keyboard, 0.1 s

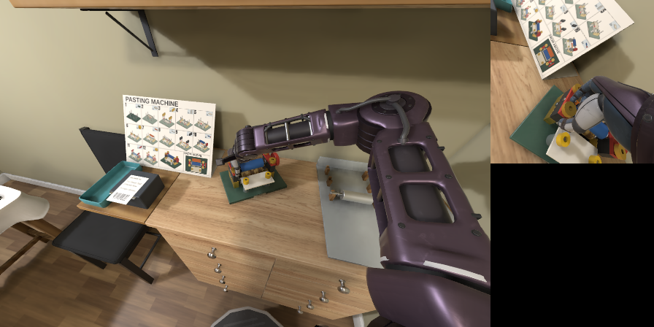R -38 412 414, -1 100 -1, -35 0 94, 23, tips 13 15 105, 12 64 106, 5 36 63, -9 33 55, -18 33 50. Base. Camera 524, 0 68 73, 100 0 0

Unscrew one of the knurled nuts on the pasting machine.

> x16 thumb 1 7 -1 index 1 -6 -1 middle 0 0 -1 ring 0 0 -2 little 0 0 -1
